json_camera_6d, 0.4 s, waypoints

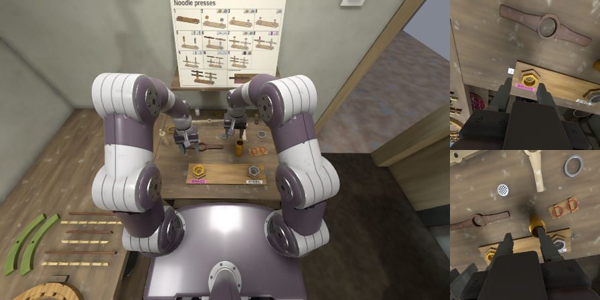R 44 -75 745, 0 50 87, 100 5 -3, 54. L -161 4 721, 1 66 75, 99 -8 6, 54. Base. Head 0 57. Camera 742, 0 -54 -84
{"right": {"position": [0.044, -0.075, 0.745], "rotation": [0.059, -0.867, 0.495, 0.998, 0.052, -0.029], "gripper": 0.054}, "left": {"position": [-0.161, 0.004, 0.721], "rotation": [-0.100, -0.744, 0.661, 0.995, -0.083, 0.056], "gripper": 0.054}, "base": [0.000, 0.000, 0.000], "head": [0.001, 0.994]}

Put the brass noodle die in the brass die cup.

{"right": {"position": [0.103, -0.106, 0.776], "rotation": [0.076, -0.874, 0.479, 0.997, 0.062, -0.045], "gripper": 0.054}, "left": {"position": [-0.087, 0.133, 0.706], "rotation": [-0.135, -0.621, 0.772, 0.990, -0.119, 0.077], "gripper": 0.054}, "base": [0.000, 0.000, 0.000], "head": [-0.001, 0.993]}
